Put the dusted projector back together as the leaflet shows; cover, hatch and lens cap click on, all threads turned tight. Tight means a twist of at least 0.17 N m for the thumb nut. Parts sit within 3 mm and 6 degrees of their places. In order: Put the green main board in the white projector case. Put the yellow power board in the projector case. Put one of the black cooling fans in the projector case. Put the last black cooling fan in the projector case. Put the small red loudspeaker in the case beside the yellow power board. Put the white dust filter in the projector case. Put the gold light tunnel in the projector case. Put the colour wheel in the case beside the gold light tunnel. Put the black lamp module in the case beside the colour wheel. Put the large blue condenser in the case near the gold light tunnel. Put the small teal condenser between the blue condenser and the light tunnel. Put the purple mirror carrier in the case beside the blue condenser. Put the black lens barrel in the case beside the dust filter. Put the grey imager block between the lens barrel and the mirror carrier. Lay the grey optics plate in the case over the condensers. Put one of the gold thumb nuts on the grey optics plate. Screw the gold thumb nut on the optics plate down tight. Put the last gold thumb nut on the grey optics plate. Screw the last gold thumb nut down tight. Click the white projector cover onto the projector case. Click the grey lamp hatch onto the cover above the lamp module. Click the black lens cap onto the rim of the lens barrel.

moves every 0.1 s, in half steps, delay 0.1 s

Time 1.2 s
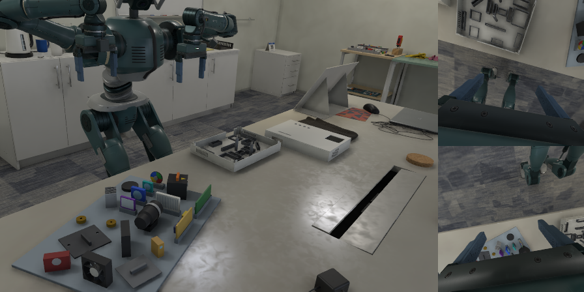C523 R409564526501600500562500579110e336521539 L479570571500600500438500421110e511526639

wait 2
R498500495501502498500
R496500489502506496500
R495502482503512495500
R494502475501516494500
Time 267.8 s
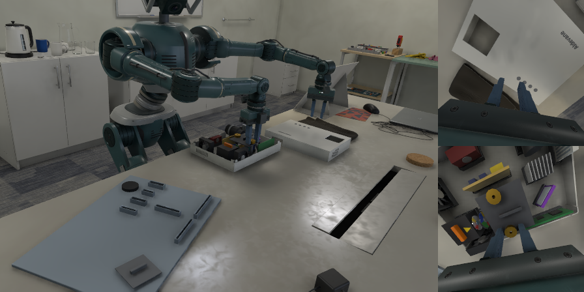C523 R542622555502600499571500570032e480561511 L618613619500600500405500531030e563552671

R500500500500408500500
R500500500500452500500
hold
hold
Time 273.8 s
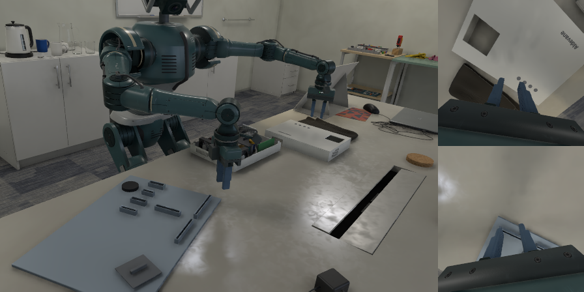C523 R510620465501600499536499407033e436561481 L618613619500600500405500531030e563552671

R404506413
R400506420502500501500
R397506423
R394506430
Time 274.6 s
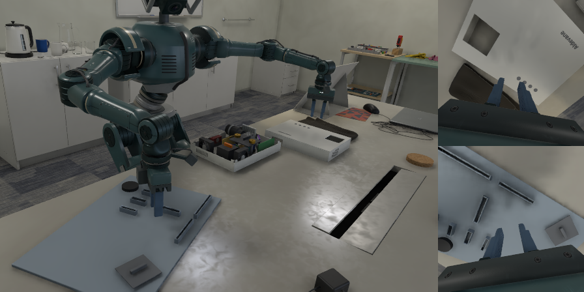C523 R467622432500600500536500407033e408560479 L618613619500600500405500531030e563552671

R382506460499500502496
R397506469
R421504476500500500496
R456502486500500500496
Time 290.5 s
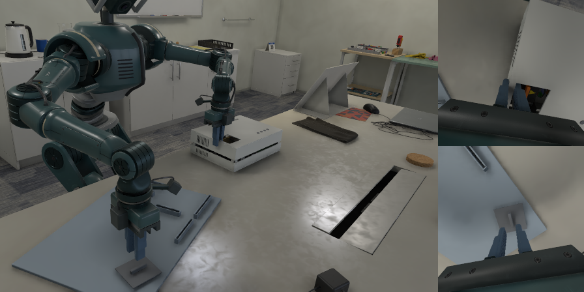C523 R466624395500600500569500428021e402559433 L508620538500600500567500575012e507558614

L500510500
L500508500
L499506502
hold
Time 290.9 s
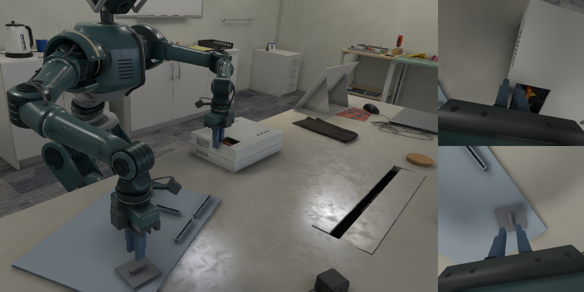C523 R466624395500600500569500428021e402559433 L508622538501600500567499574012e507559613

hold
L500502500499500502510
hold
hold
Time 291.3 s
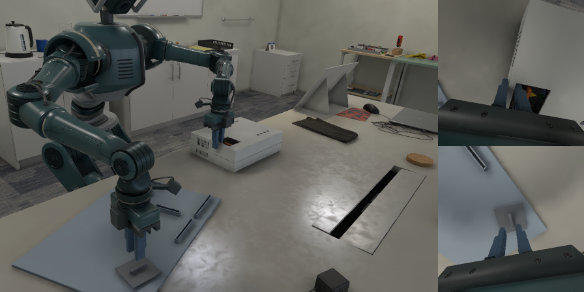C523 R466624395500600500569500428021e402559433 L508622538501600499567500574020e507560614

hold
L500494500
L500464500
L502434505
L520446532
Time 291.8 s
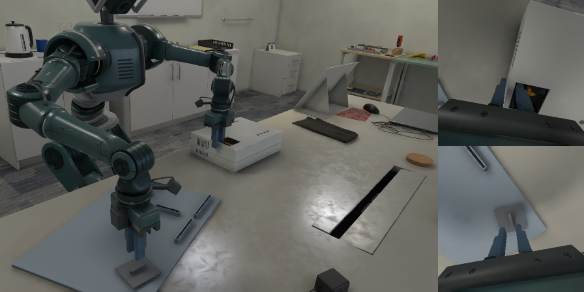C523 R466624395500600500569500428021e402559433 L508619538500600499567500574022e507559614

L539480558
L551498575
L551500575e497490567
L551500575
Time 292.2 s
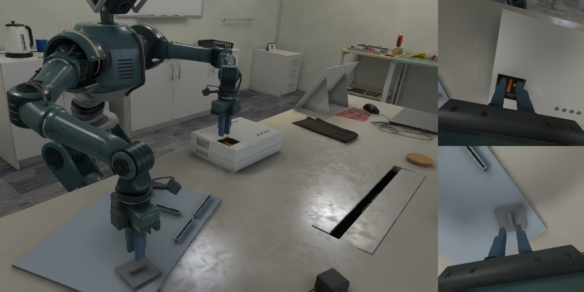C523 R466624395500600500569500428021e402559433 L515612548500600499567500574022e507555624

L551500575
L547506570501500503500
L540510561
L525516536
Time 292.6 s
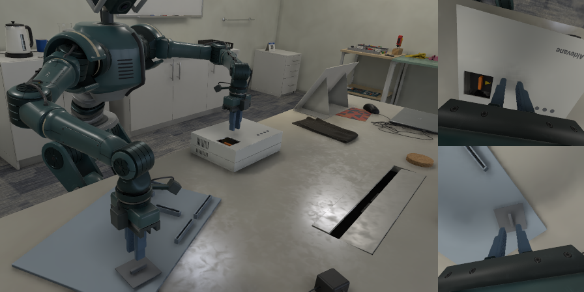C523 R466624395500600500569500428021e402559433 L525613563500600499567501574022e505554637

L511518514
L502514501
hold
hold
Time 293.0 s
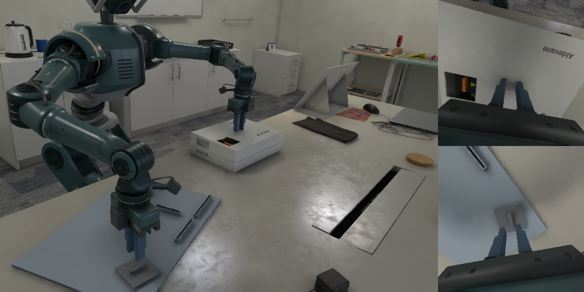C523 R466624395500600500569500428021e402559433 L528616568499600500567501574022e505556640

hold
L500510500
L500520500
L500524500
L500526500
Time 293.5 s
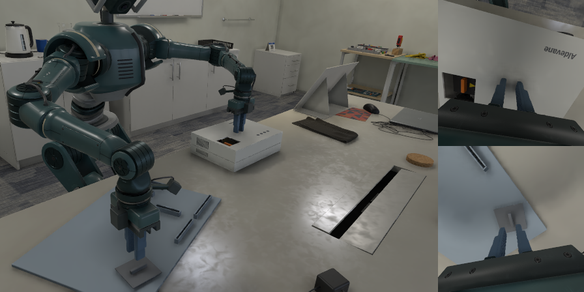C523 R466624395500600500569500428021e402559433 L528617568500600500567501574022e505556640

L500532500
L499536502
L500536500
hold
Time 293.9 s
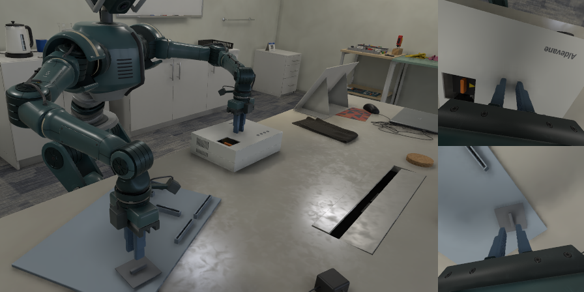C523 R465624395500600500569500428021e402559433 L528617568500600500567500574022e504557640

hold
R508502502 L500490500
R512500503 L500452500e501474503
R509498504500498500500 L501446498e501472503
L497470501e500480504
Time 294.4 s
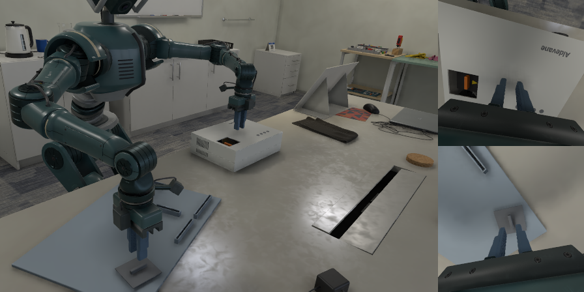C523 R467624396500600500569500428021e402559434 L529611568499600500567501574022e505555640

Le500498500
hold
hold
hold
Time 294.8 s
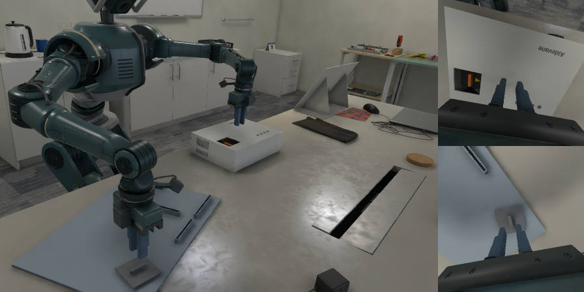C523 R467624396500600500570500429021e402559434 L528610568499600500567501574022e505553640

hold
hold
R500524500
R499548497
R499560497500502500500
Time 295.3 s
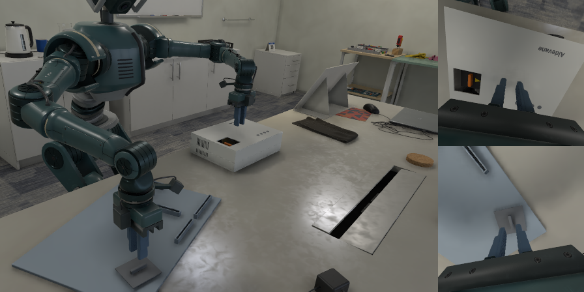C523 R467625396500600500570500429021e403559434 L528610568499600500567501574022e505553640

R498554499
R499534502
R500512500
hold
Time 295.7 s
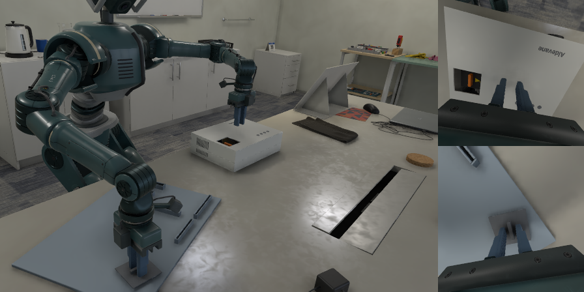C523 R467635396500600500569500428021e404563434 L528610568499600500567501574022e505553640

R500504500500500500492
hold
R500504500500500500493
hold
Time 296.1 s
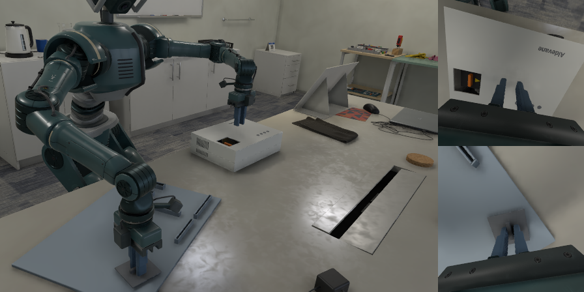C523 R467635396500600500569500428014e404563434 L528610568499600500567501574022e505553640

R500504500500500500497
hold
hold
hold
R500470500500498500497 L509500537
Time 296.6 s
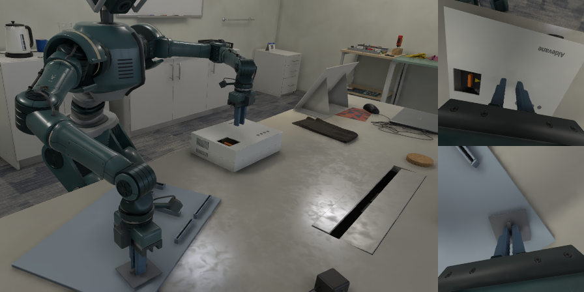C523 R467635396500600500569500428007e404563434 L528610568499600500567501574022e505553640

R506440505500496500500 L517500577
R540440532500486500500 L522500599
R577470562500474500500 L520500598e468496573
R597490581502466501500 L521502596e464494572
